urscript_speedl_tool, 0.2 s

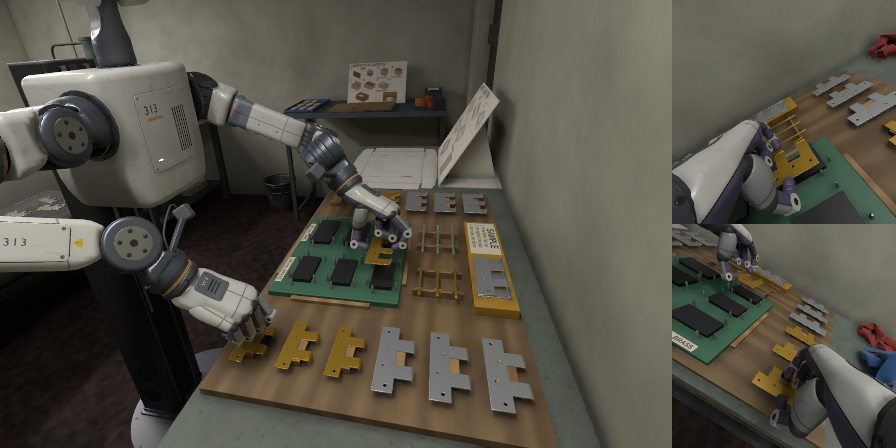R -171 411 461, 3 97 24, 99 1 -17, 13, tips 17 27 107, 17 67 108, 6 44 74, -10 40 66, -21 39 60. L 63 382 623, 3 96 -26, -95 11 29, 28, tips 17 -18 107, 16 -76 108, 6 -45 62, -10 -43 56, -22 -42 51. Base. Camera 1296, -3 45 89, 100 6 0

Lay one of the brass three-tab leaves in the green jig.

speedl(in_tool([0.000, 0.000, 0.000, 0.00, 0.00, 0.00]), a=5) # right
rq_move(220) # right
set_thumb([0.000, 0.000, 0.000]) # right
set_index([0.000, 0.000, 0.000]) # right
set_middle([0.000, 0.000, 0.000]) # right
set_ring([0.000, 0.000, 0.000]) # right
set_little([0.000, 0.000, 0.000]) # right
speedl(in_tool([0.038, -0.022, 0.068, 0.01, -0.02, 0.01]), a=5) # left
rq_move(222) # left
set_thumb([0.000, 0.000, 0.000]) # left
set_index([0.000, 0.000, 0.000]) # left
set_middle([0.000, 0.000, 0.000]) # left
set_ring([0.000, 0.000, 0.000]) # left
set_little([0.000, 0.000, 0.000]) # left
set_base([0.000, 0.000, 0.00])
